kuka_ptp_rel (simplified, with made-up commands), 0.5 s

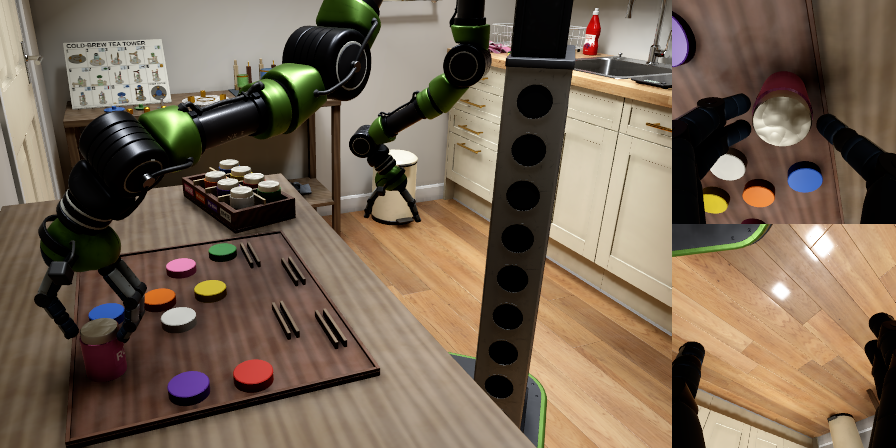R joints 3 -9 66 -9 -97 3, 246 -268 661, -2 -16 -99, 100 -1 -2, 126, tips 0 -75 146, 12 74 147, -12 74 147. L joints 69 33 52 32 -61 122, 352 783 896, -2 -1 -100, 94 35 -2, 52, tips 0 35 145, 12 -34 146, -12 -34 146. Torso joints 735. Base. Camera -155 1281 1308, 32 -86 -39, -94 -35 0

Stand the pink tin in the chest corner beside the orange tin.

L: PTP_REL {A1 0.00, A2 0.04, A3 -0.08, A4 0.01, A5 0.03, A6 -0.02}
L: GRIP(31.5)
L: SET_thumb({thumb_x 0.0, thumb_y -13.3, thumb_z -1.6})
L: SET_index({index_x 0.0, index_y 11.1, index_z -1.3})
L: SET_middle({middle_x 0.0, middle_y 11.6, middle_z -1.3})
